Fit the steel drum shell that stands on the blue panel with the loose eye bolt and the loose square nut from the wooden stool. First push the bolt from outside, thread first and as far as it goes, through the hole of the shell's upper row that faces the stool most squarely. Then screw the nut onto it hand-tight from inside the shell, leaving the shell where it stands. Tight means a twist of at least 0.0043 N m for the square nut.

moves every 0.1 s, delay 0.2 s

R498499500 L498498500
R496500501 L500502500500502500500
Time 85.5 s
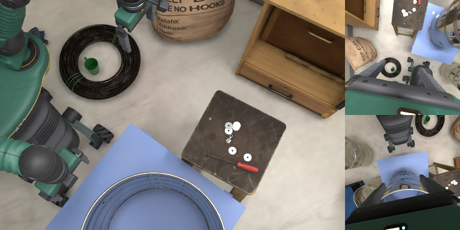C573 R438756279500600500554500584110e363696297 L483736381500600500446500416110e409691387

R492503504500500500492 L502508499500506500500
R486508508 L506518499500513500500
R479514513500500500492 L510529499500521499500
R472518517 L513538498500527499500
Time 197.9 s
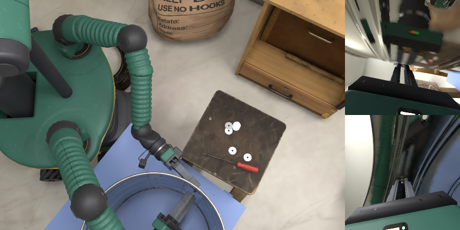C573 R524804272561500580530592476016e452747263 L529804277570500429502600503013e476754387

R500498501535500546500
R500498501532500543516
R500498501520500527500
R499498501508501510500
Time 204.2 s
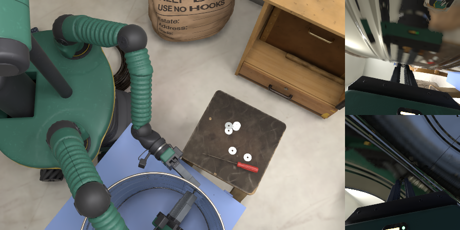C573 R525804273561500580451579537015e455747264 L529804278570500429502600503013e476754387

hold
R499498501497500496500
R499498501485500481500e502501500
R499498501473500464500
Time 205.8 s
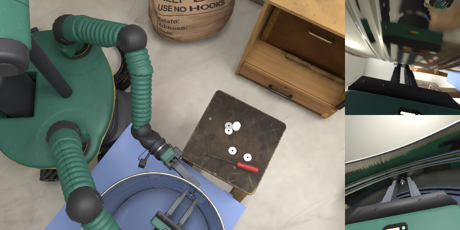C573 R525804272561500579579497439032e449747261 L529804278570500429502600503013e476754387

R499498501465500453500
R499498501465500454500
R498498500465500454500
R499498500465500454500
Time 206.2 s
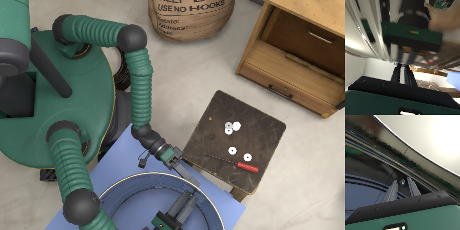C573 R525804273561499579549422461032e447747260 L529804278570500429502600503013e476754387

R499498500464500454500
R499498501464500454500
R499498501465500453500
R499498501468499457468
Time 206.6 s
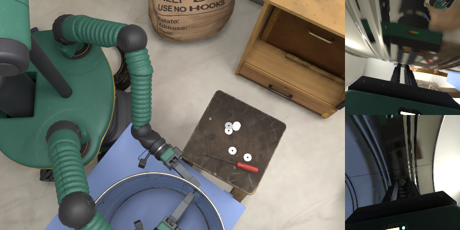C573 R525804273561500579486402510032e444748258 L529804278570500429502600503013e476754387

R499498500479500473500
R499499500492500490500
hold
R499499501500500500500
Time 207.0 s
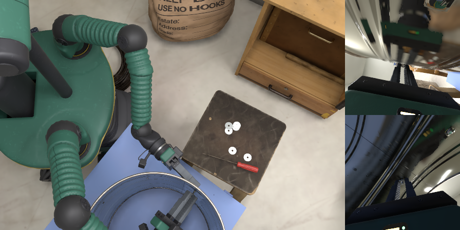C573 R525804273561500579438437547016e441748256 L529804278570500429502600503013e476754387

hold
hold
R499499501514500519500
R499499501528500539500
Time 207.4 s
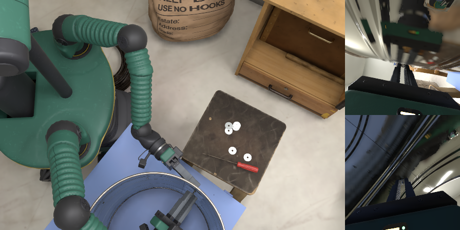C573 R525804273561500579437439548016e441749256 L529804278570500429502600503013e476754387

R499498501534500547500
R499498501535500547500
R498498501535500546500
R498498501535500546500
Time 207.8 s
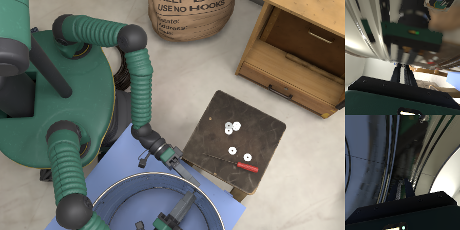C573 R525804273561500579480403515016e444747258 L529804278570500429502600503013e476754387

R498498501535500546500
R499498501535500546500
R499497501535500546500
R499497501535500546500
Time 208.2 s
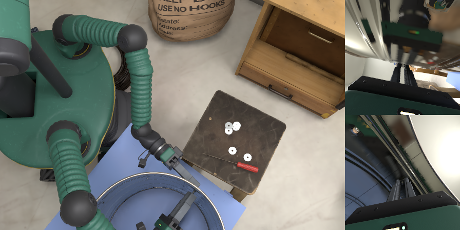C573 R525804273561500579538412471016e446747259 L529804278570500429502600503013e476754387

R499497501535500545500
R499498501535500545500
R499498501536500546500
R499498500536500546500
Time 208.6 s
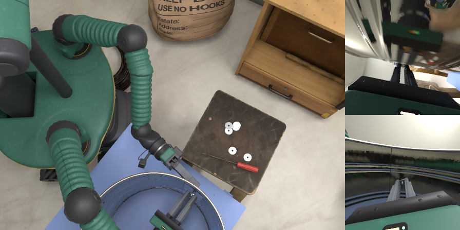C573 R525804273561501579577478441016e449746261 L529803278570500429502600503013e476754387

R499498500535500546500
R499497500535500546500
R499497500535501546500e508501505
R499498500535501546500
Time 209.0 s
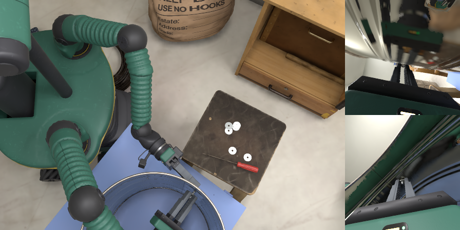C573 R525804273560500580564560451016e451747262 L529804278570500429502600503013e476754387

R499498500535500546500
R500498500535500546500
R500498500535501546500
R499498500532501543516
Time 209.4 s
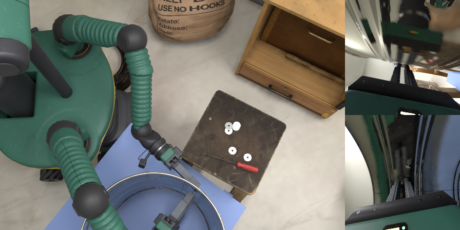C573 R525804273560500580506600496016e454747264 L529804278570500429502600503013e476754387

R499498500520500527500
R499498501508500510500
hold
R499498501497500497500
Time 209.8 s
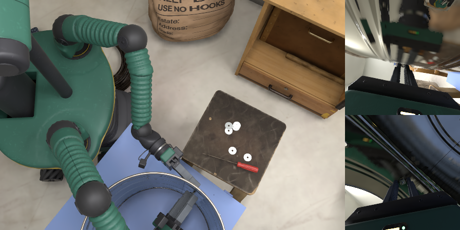C573 R525804273561500580452580536032e455747265 L529804278570500429502600503013e476754387

R499498501485500480500
R499498501473500463500
R499499501467500455500
R499499500465500454500
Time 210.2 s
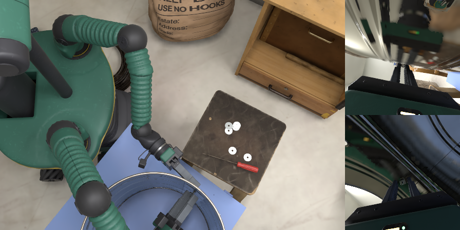C573 R525804273561500579461587530032e455746265 L529804278570500429502600503013e476754387

R499498501465500454500
R499498501465500453500
R499498500465500453500
R499498500465500454500
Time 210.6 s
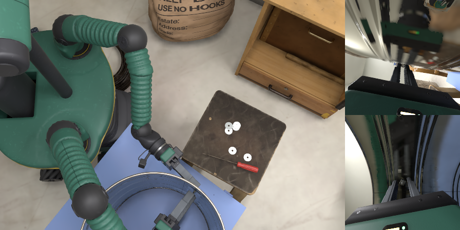C573 R525804273561500579525595481032e453746263 L529804278570500429502600503013e476754387

R499498501465500454500
R499498501465500453500e498502497
R499498501465500453500
R499498501465500454500
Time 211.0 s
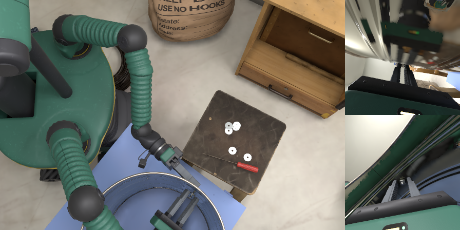C573 R525804273561500579573539444032e450746262 L529804278570500429502600503013e476754387

R498498500465500454500
R498498500465499454500
R499499500465499453500
R500499501465500453500
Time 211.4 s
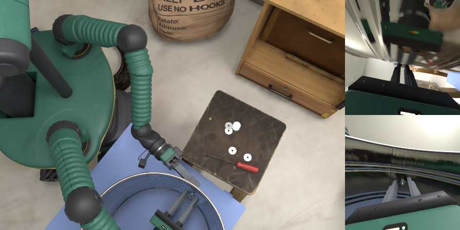C573 R525804273561500579571455445032e448746261 L529804278570500429502600503013e476754387

R499498501466500454500
R498498501465500454500
R499498500465500454500
R499498501465500454500
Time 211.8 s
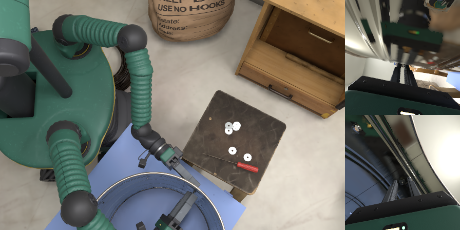C573 R525804273561500579520403484032e446747259 L529804278570500429502600503013e476754387

R499498501465500454500
R499498501467500456468
R499498500479500472500
R499499500492500490500
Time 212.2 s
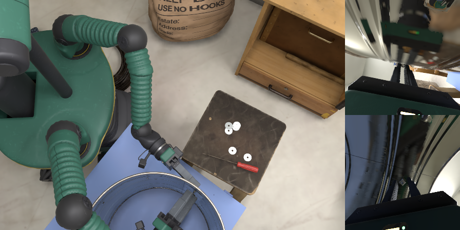C573 R525804273561500579455418534032e442748257 L529804278570500429502600503013e476754387

hold
hold
hold
R499498501514500519500e507499504
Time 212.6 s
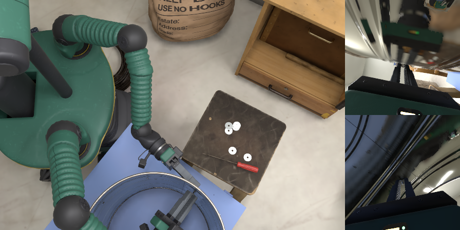C573 R525804273561500579437439548015e441749256 L529804278570500429502600503013e476754387

R499498501528500538500
R499498501534500546500
R499498501535500546500
R499498501535500546500
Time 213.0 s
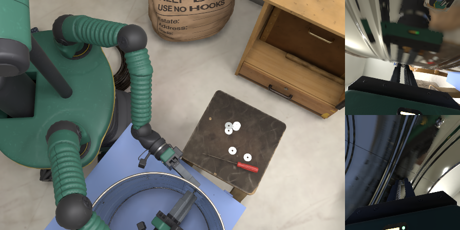C573 R525804273561500579457416533015e443748257 L529804278570500429502600503013e476754387

R499498501535500546500
R499498501535500546500
R499498501535500546500
R499498501535500546500
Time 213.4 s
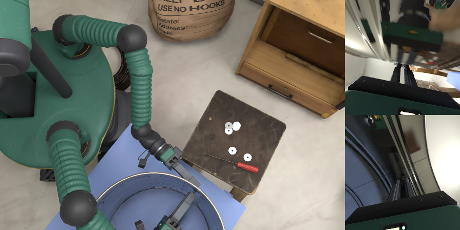C573 R525804273561500579522404483015e446747259 L529804278570500429502600503013e476754387

R499497501535500546500
R499497501535500546500
R499498501535500546500
R499498500535500546500
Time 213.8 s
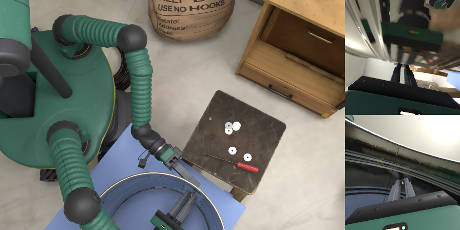C573 R525804273561501579572458445015e449747261 L529804278570500429502600503013e476754387

R499498500535501546500
R499498500535501546500
R499498501535501546500
R499498500535501546500
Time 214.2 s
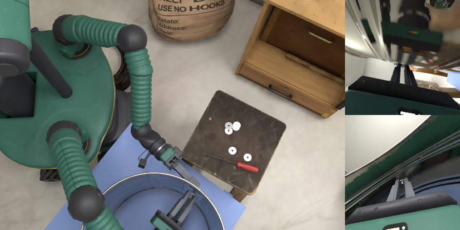C573 R525804273560501580572541445015e451747262 L529804278570500429502600503013e476754387

R499498500535500546500
R499498500535500546500
R499498500535501546500
R499498500535501546500
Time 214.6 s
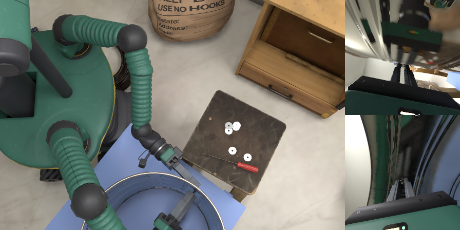C573 R525804273560500580522596483015e453747263 L529804278570500429502600503013e476754387

R499498500532500543517
R499498500520500527500
R499498501508500510500
hold
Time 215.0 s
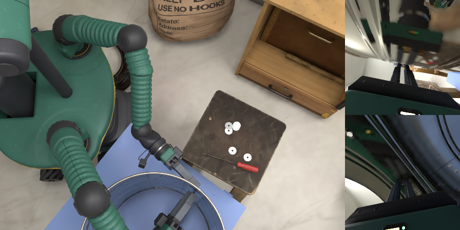C573 R525804273561500579459585532022e455747264 L529804278570500429502600503013e476754387

R499498501497500497500
R499498501485500481500e502501500
R499498501473500463500
R499498501466500455500
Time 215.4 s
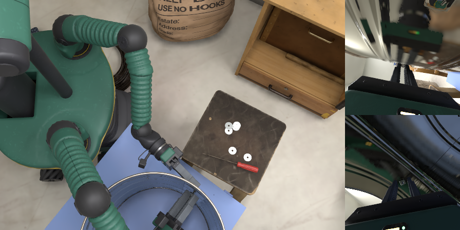C573 R525804273561500579452580536032e455746265 L529804278570500429502600503013e476754387

R499498500465500454500
R499498501465500453500
R499499501465500453500
R499498501465500453500
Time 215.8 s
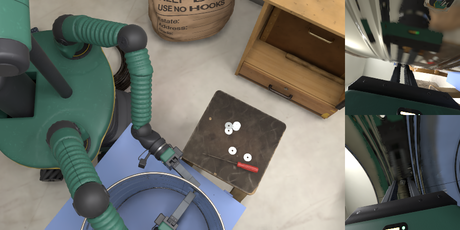C573 R525804273561500579508599494032e454746264 L529804278570500429502600503013e476754387

R499498500465500454500
R499498500465500454500
R499498500465500454500
R499498501465500453500
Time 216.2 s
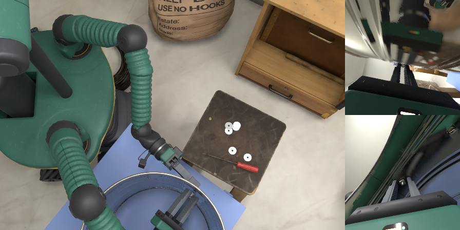C573 R525804273561500579565557450032e451746262 L529804278570500429502600503013e476754387

R499499501465500453500
R499499501465499454500
R499498500465499454500e498502497
R499498501465500454500
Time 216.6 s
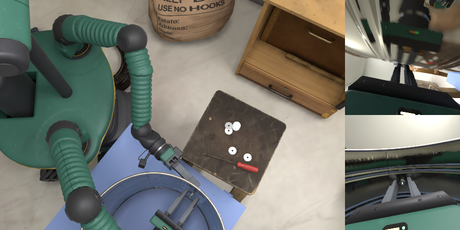C573 R525804273561500579577475441032e449747261 L529804278570500429502600503013e476754387

R499498501465500454500
R498498501465500453500
R499498500465500453500
R499499500465500454500
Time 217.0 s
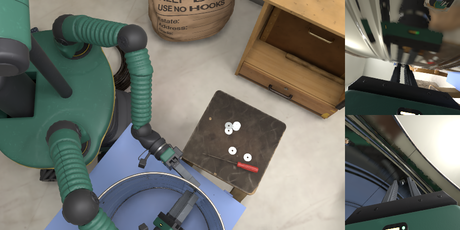C573 R525804273561500579536411473032e447747260 L529804278570500429502600503013e476754387

R499498501465500454500
R499498501465500454500
R499498501467500457468
R499498500479500473500
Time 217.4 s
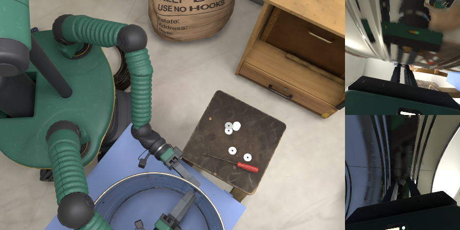C573 R525804273561500579470408523032e444748257 L529804278570500429502600503013e476754387

R499498500492500490500
hold
hold
hold
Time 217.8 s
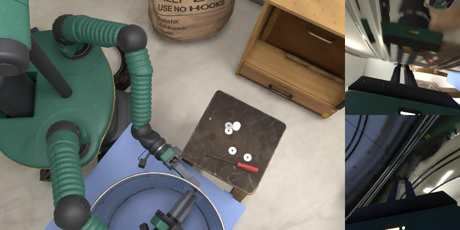C573 R525804273561500579437439548016e442748256 L529804278570500429502600503013e476754387

R499498501514500519500
R499498501529500538500
R499498501535500545500
R499498501535500546500
R499498501535500546500
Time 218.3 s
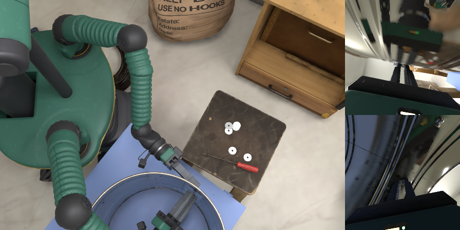C573 R525804273561500579457416533016e443748257 L529804278570500429502600503013e476754387

R499498501535500546500
R499498501535500546500
R499498501535500546500
R499498501535500545500
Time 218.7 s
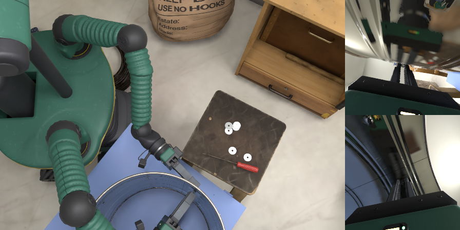C573 R525804273561500579522404483016e446747259 L529804278570500429502600503013e476754387

R499497501535500545500
R499497501535500546500e510501505
R499497501535500546500
R499498501535500546500
